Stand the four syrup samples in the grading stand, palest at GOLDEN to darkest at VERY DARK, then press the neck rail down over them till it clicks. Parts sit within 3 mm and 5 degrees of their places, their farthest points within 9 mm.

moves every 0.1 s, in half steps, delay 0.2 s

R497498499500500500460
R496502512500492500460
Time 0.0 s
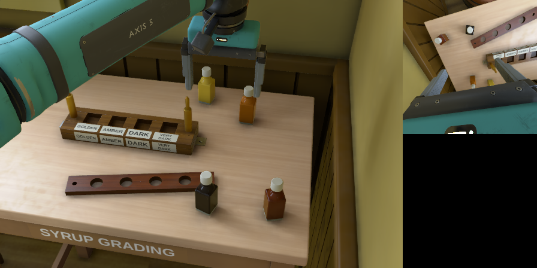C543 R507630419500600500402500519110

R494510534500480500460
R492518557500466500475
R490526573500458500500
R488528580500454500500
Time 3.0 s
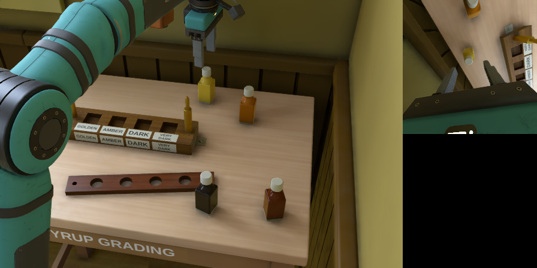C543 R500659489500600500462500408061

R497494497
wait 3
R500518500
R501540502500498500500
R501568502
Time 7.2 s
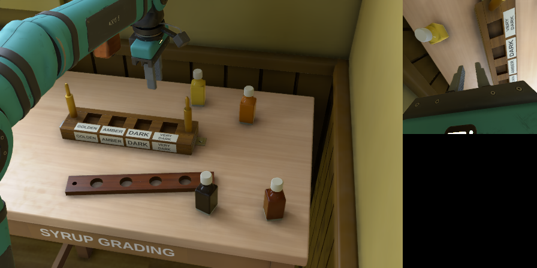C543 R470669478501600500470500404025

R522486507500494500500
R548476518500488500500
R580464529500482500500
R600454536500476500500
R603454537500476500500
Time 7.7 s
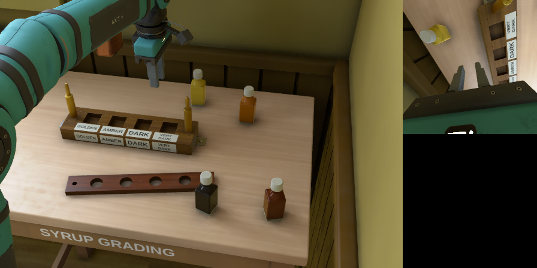C543 R473668479500600500473500404025

R595460534500478500537
R570482524500484500500
R547500516500488500500
R524508506
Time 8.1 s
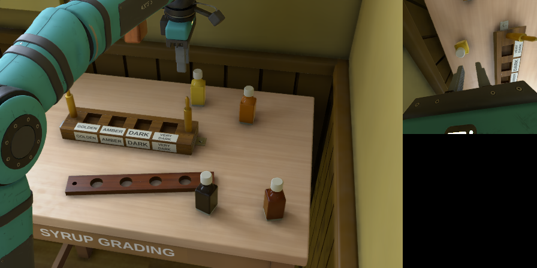C543 R490660486500600500487500401048

hold
R500502500
hold
hold
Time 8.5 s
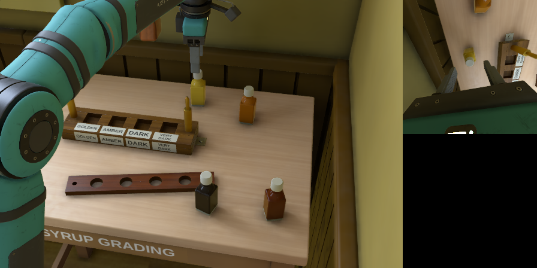C543 R495661487499600500491500400062

hold
R497524499
R497554499
R497580499
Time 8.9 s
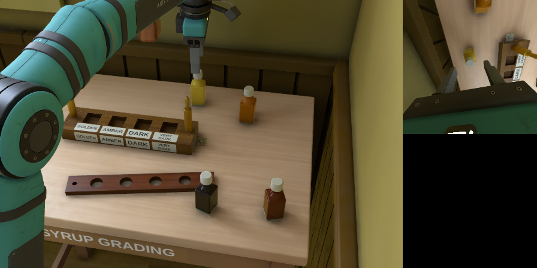C543 R495662487500600500491500400062

R499588498502502499500
R499576498
R499558498
R497532499
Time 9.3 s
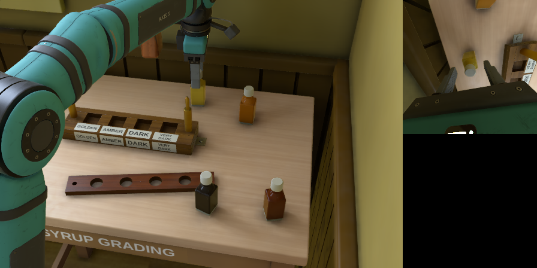C543 R495676487500600500490500401062

hold
hold
R499498498500500500464
hold
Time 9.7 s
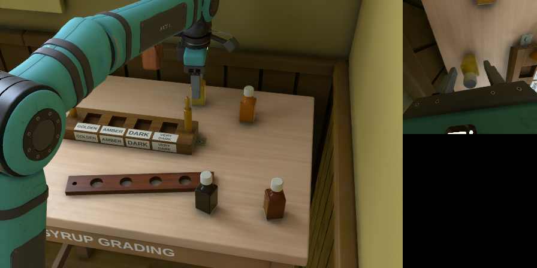C543 R495680487500600500490500401062

hold
hold
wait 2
R492478495500500500490
R482460492
